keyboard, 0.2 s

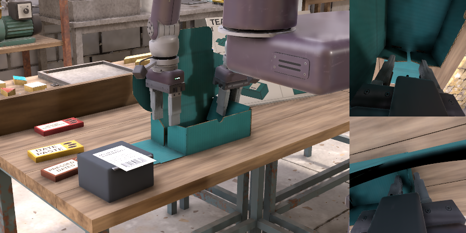R 141 436 1392, -13 98 14, 79 2 62, 29. L -24 412 1249, 1 100 -1, 63 -2 -77, 56. Base. Camera 493, 0 31 95, 100 0 0

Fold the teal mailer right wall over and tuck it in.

R> d1 f5 i4 j3 x1
